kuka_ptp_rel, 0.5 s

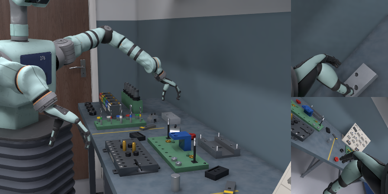R joints 96 101 -107 128 78 -42 55, 423 -328 186, 0 0 -100, 97 26 0, 81, tips 13 -10 103, 18 89 104, 3 90 105. L joints 89 100 -122 86 83 -30 64, 434 632 124, 0 0 -100, -81 -58 0, 68, tips 13 1 105, 20 -79 105, 5 -80 105. Torso joints 311. Base. Camera 928 -1108 500, -34 92 -20, 94 34 -1

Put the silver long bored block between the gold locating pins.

R: PTP_REL {A1 0.02, A2 0.23, A3 0.01, A4 0.24, A5 -0.10, A6 -0.04, A7 0.06}
L: PTP_REL {A1 -11.89, A2 -8.05, A3 0.75, A4 -6.45, A5 -13.51, A6 10.86, A7 12.39}
L: GRIP(68.1)
